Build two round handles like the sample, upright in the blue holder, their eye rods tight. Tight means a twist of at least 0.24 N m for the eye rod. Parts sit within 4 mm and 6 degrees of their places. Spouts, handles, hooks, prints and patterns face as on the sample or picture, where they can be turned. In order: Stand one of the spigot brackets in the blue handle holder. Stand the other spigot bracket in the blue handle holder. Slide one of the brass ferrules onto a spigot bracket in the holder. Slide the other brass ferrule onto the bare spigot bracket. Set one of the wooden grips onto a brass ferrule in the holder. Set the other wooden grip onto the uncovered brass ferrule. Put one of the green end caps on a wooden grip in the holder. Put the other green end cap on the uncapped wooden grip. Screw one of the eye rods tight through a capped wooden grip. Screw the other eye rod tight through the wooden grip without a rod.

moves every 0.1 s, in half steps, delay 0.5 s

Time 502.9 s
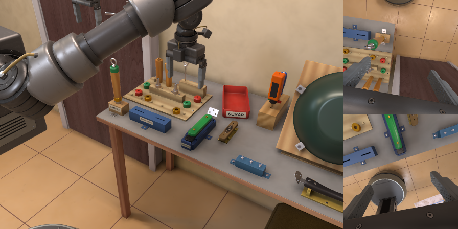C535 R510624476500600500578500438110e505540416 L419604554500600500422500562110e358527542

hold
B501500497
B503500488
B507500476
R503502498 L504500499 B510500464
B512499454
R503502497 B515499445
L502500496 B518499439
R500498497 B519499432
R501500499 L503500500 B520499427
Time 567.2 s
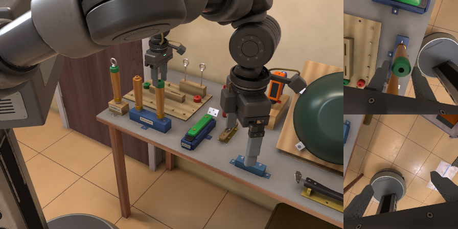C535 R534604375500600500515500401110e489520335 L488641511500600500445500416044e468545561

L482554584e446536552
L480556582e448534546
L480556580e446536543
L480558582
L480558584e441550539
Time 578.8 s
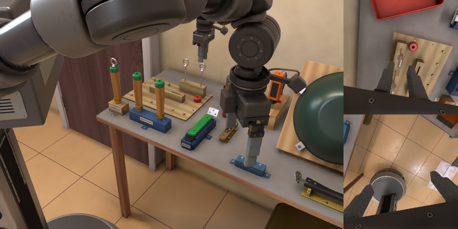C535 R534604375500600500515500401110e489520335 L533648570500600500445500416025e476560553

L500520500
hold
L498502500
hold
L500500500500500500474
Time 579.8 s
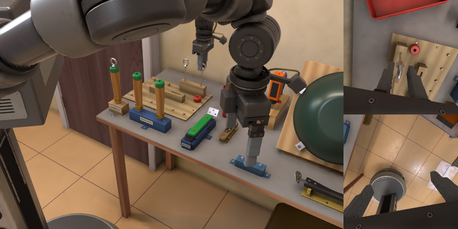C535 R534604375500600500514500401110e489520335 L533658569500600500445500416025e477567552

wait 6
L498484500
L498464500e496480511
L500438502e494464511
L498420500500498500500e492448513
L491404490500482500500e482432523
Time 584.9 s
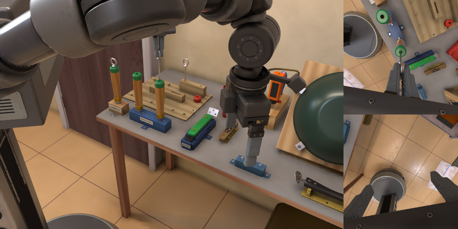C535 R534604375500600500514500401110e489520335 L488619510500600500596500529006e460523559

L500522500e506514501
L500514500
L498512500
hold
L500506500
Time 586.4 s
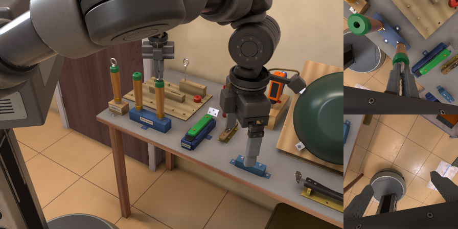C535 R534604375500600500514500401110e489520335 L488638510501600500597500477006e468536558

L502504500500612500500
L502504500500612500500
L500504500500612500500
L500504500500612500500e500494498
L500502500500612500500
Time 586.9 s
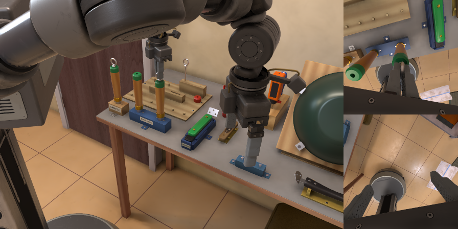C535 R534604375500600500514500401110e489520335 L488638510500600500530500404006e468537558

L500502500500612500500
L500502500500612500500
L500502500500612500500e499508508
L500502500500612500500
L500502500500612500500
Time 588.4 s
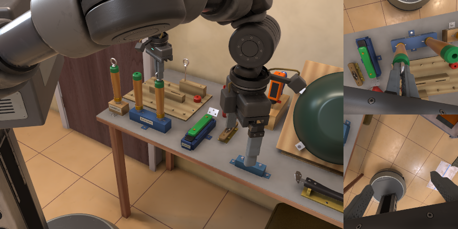C535 R534604375500600500515500401110e489520335 L488638510500600500454500589006e468535557

hold
L500500500500500500500
hold
hold
hold
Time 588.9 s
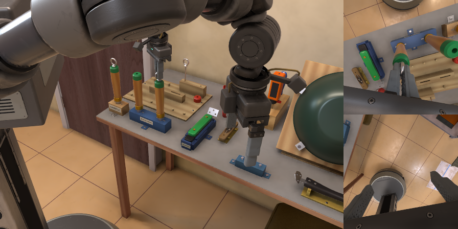C535 R534604375500600500515500401110e489520335 L488638510500600500456500590006e468535557

L500500500500492500500
L500500500500454500500
L500500500500414500500
L500500500500396500500e499504504
L500500500500390500500
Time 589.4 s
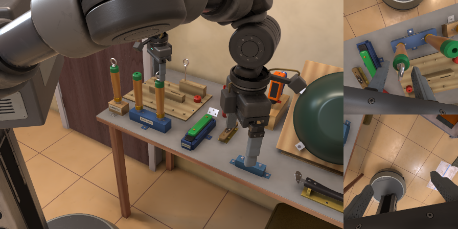C535 R534604375500600500514500401110e489520335 L488638510500600500456500590043e468535557

L500500500500390500500
L498500500500392500500e499506504
L500500500500388498500
L500500500500390498500
L500500500500390500500e500504502
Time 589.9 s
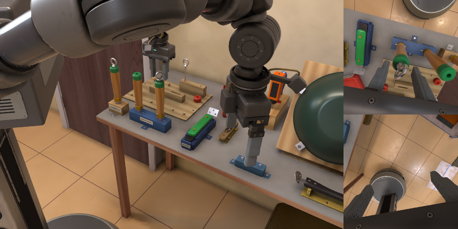C535 R534604375500600500514500401110e489520335 L488638510500600500407500536043e468537558

L500500500500390500500
L500500500500390500500
L498500500500390500500e499504504
L500500500500390500500
L500500500500388500500
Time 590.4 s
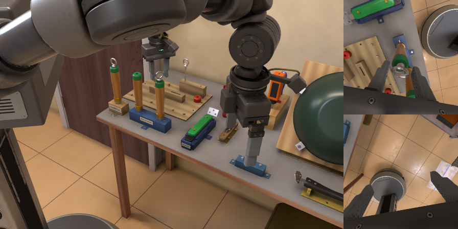C535 R534604375500600500514500401110e489520335 L488638510500600500421500439043e468539559

L500500500500388500500e500504502
L500500500500390500500
L500498500500390500500
L500500500500390500500e500504502
L500500500500388500500
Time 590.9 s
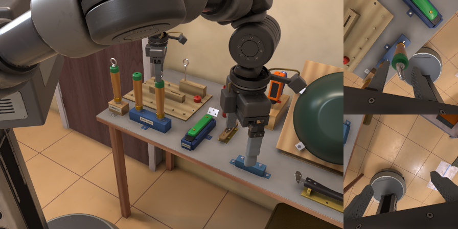C535 R534604375500600500514500401110e489520335 L488638510500600500512500401043e468540560

L500500500500390500500
L498500500500390500500e500504502
L500500500500390500500
L500500500500390500500
L500500500500390500500e500504502
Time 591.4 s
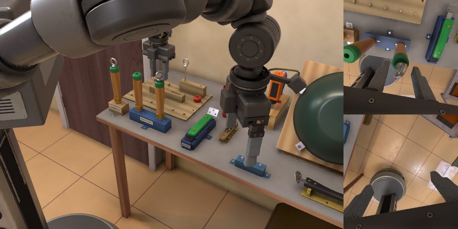C535 R534604375500600500515500401110e489520335 L488638510500600500591500459043e467542560

L500500500500390500500
L500498500500392500500
L500500500500392500500e499502504
L498500500500398500500
L500500500500434500500
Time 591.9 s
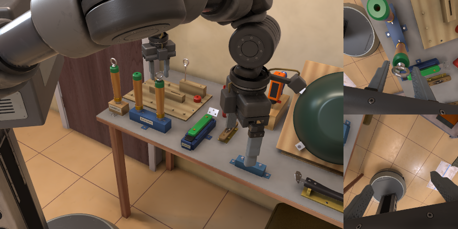C535 R534604375500600500515500401110e489520335 L488638510500600500588500548043e467543561

hold
L500500500500496500500
L500498500500500500460
L500498500500500500460
L500500500500500500461
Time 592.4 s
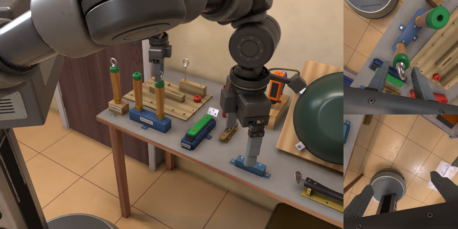C535 R534604375500600500514500401110e489520335 L488638510500600500511500599043e467544561

hold
hold
hold
L500500500500508500500
L500500500500546500500
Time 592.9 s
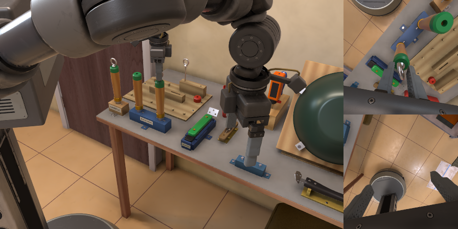C535 R534604375500600500515500401110e489520335 L488638510500600500506500600010e467544561

L500500500500586500500
L498500500500606500500e501494496
L498500500500612500500
L500500500500612500500e501490496
L500500500500610500500
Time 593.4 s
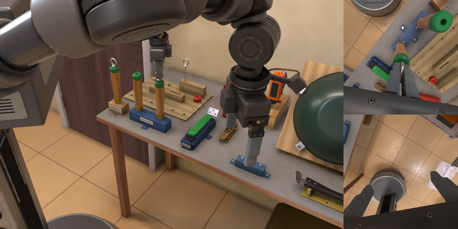C535 R534604375500600500515500401110e489520335 L488638510500600500520500598006e467544562

L500500500500610500500
L500500500500610500500e501492496
L500500500500610500500
L500500500500610500500
L500500500500610498500
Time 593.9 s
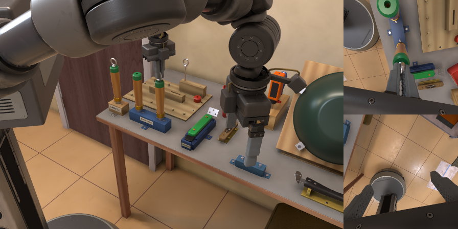C535 R534604375500600500515500401110e489519335 L488638510500600500590500544006e467543561

L500500500500610498500e498490500
L500500500500610500500
L500500500500610500500
L500500500500610500500e500494498
L500500500500610500500
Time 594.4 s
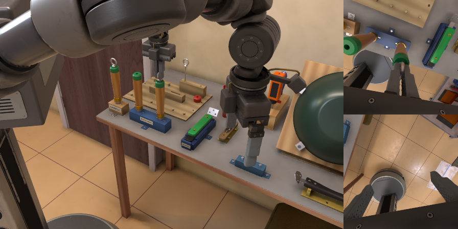C535 R534604375500600500515500401110e489520335 L488638510500600500578500437006e468542560

L500500500500610500500
L500500500500610500500e501492496
L500500500498610500500
L500500500498610500500
L500500500500610500500e501492496
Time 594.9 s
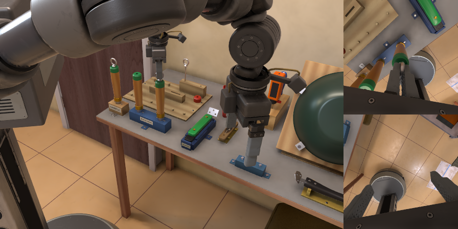C535 R534604375500600500514500401110e489520335 L488638510500600500486500401006e468540559

L500500500500610500500
L500500500500610500500
L500500500500608500500e498490500
L500500500498610500500
L500500500500610500500
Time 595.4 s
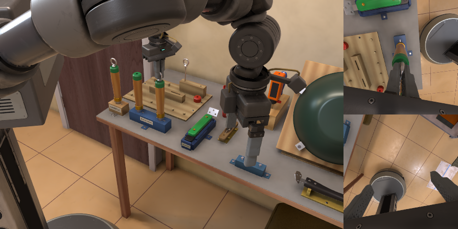C535 R534604375500600500515500401110e489519335 L488638510500600500408500461006e468538559

L500500500500610500500e501492496
L500500500500602500500
L500500500500564500500
hold
L500500500500504500500
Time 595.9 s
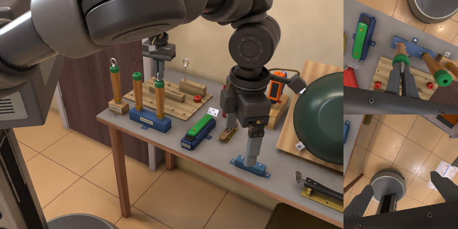C535 R534604375500600500514500401110e489520335 L488638510500600500419500559006e468537558

hold
hold
L498500500500500500537
hold
L500500500
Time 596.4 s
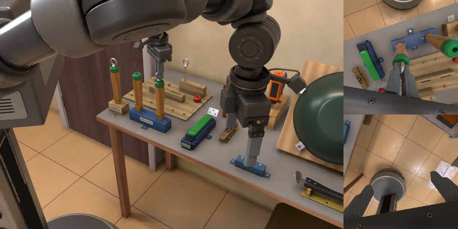C535 R534604375500600500515500401110e489519335 L488638510500600500456500590006e468536557

hold
hold
hold
L500500500500492500500
L500500500500454500500
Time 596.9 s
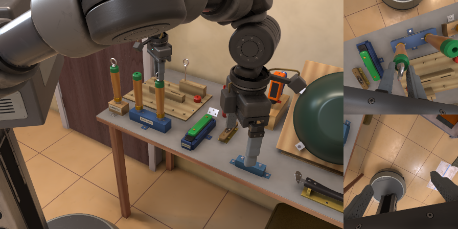C535 R534604375500600500515500401110e489519335 L488638510500600500457500590030e468536557

L500500500500412500500e500502502
L498500500500394500500
L498500500500390500500
L500500500500390500500
L500500500500390498500e500502502
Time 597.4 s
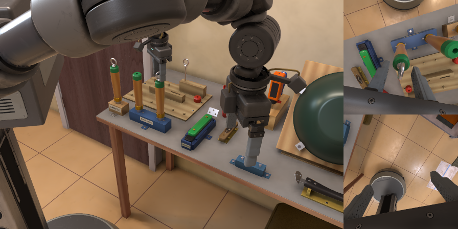C535 R534604375500600500514500401110e489519335 L488638510500600500444500583043e468536558

L500498500500390498500
L500498500500390500500
L500500500498390500500e497506506
L500502500500390500500
L500500500500390500500
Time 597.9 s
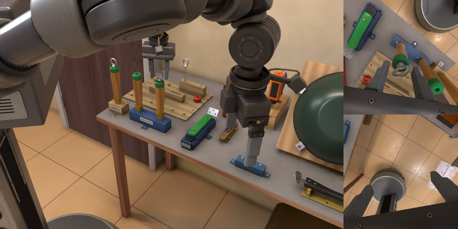C535 R534604375500600500514500401110e489520335 L488639510500600500400500507043e468538558

L500500500500392500500e500504502
L500500500500390500500
L500498500500390500500
L498500500500388500500
L498500500500390500500e500500502
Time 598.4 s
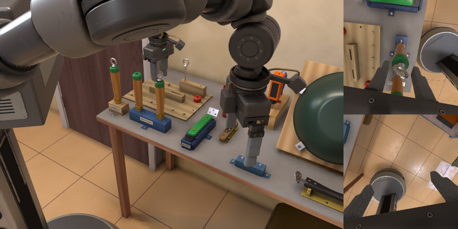C535 R534604375500600500515500401110e489520335 L488639510500600500443500418043e468539559

L500500500500392500500
L500500500500390500500
L500500500500390500500
L500500500500390500500e500500502
L500500500500390500500
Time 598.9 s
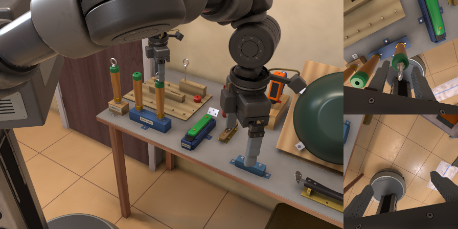C535 R534604375500600500515500401110e489520335 L488639510500600500550500413043e467541560

L500500500500390500500
L500500500500390500500
L500500500500390500500e500500502
L500500500500390500500
L498498500500390500500
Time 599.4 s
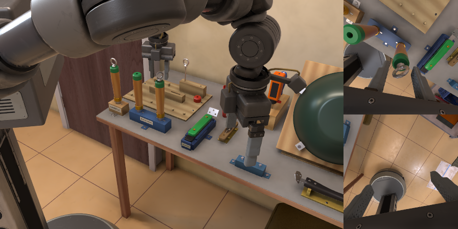C535 R534604375500600500515500401110e489520335 L488639510500600500600500498043e467542561

L498500500500388500500
L500500500500398500500
L500500500500436500500e500500500
hold
hold
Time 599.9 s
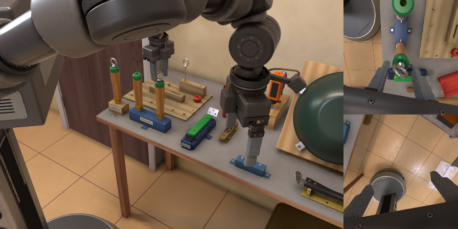C535 R534604375500600500514500401110e489520335 L488638510500600500562500579043e467543561

L500498498500500500460
L500500500500500500460
L500500500498500500460
L500500500498500500472
L500500500500500500500
